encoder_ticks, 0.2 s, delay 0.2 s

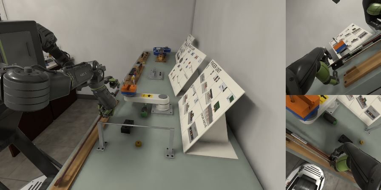R joints 79 13 -95 100 64 -80 92, 401 49 50, -39 8 -92, 92 0 -39, 1, tips 15 38 124, 23 54 126, 6 54 125, -10 42 56, -22 42 51. L joints -31 55 -14 126 -73 -34 110, 402 280 61, 77 -5 -63, -63 9 -77, 28, tips 16 -17 107, 16 -77 107, 6 -43 73, -10 -40 64, -22 -40 57. Torso joints 457. Base. Camera 673 -617 470, -12 90 -42, 99 14 1
2945,2201,965,3184,2776,1139,3090,1,15,38,124,23,54,126,6,54,125,-10,42,56,-22,42,51,1690,2670,1891,3486,1218,1658,3300,28,16,-17,107,16,-77,107,6,-43,73,-10,-40,64,-22,-40,57,457,0,0,2048

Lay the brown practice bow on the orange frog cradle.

2960,2197,941,3220,2726,1131,3145,0,16,54,118,21,45,122,5,47,121,-10,42,57,-21,41,51,1617,2851,1972,3586,1508,1605,3248,27,16,-17,107,16,-77,107,6,-43,73,-10,-40,66,-22,-40,60,457,0,0,2048
